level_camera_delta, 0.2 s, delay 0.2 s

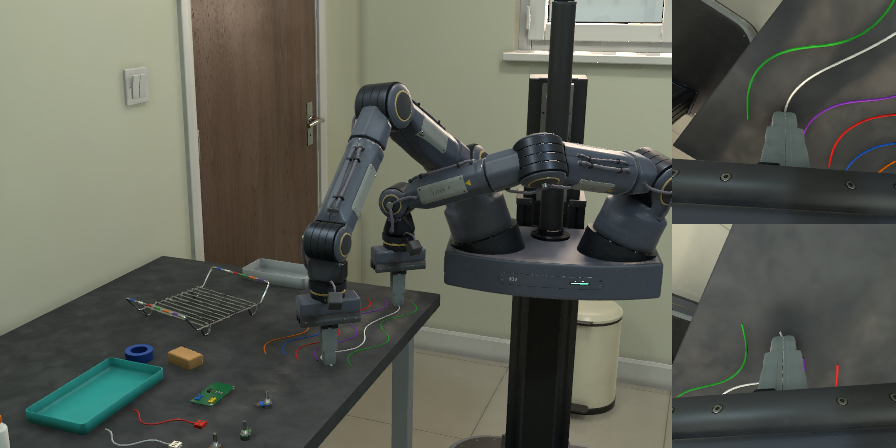R -19 665 1440, 0 100 0, -97 0 -24, 0. L 128 665 1733, 0 100 0, -97 0 -23, 0. Camera 677, 0 27 96, 100 1 0

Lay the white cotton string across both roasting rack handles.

R501478500500500500500 L500478500500500500500
